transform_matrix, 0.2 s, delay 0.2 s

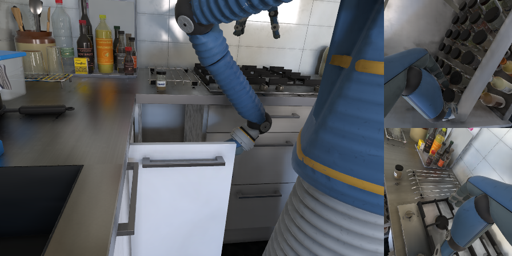R 528 -378 632, 0 0 -100, 100 0 0, 154, tips 26 -17 196, 37 167 198, 7 168 200, -22 168 194. L 423 94 89, -15 33 -93, -91 -41 0, 32, tips 26 -35 198, 27 -116 200, 11 -70 116, -18 -65 104. Camera 36 777 652, 53 -76 -37, -81 -59 6
right matrix: -0.001 1.000 -0.002 0.528 1.000 0.001 0.001 -0.378 0.001 -0.002 -1.000 0.632; gripper: 0.154; thumb: 0.026 -0.017 0.196; index: 0.037 0.167 0.198; middle: 0.007 0.168 0.200; ring: -0.022 0.168 0.194
left matrix: 0.384 -0.911 -0.147 0.423 -0.848 -0.411 0.334 0.094 -0.365 -0.004 -0.931 0.089; gripper: 0.032; thumb: 0.026 -0.035 0.198; index: 0.027 -0.116 0.200; middle: 0.011 -0.070 0.116; ring: -0.018 -0.065 0.104

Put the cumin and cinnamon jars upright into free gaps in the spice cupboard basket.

right matrix: -0.001 1.000 -0.002 0.528 1.000 0.001 0.002 -0.378 0.002 -0.002 -1.000 0.632
left matrix: 0.384 -0.911 -0.147 0.423 -0.848 -0.412 0.334 0.095 -0.365 -0.004 -0.931 0.095; index: 0.027 -0.115 0.200; middle: 0.010 -0.070 0.119; ring: -0.018 -0.065 0.106
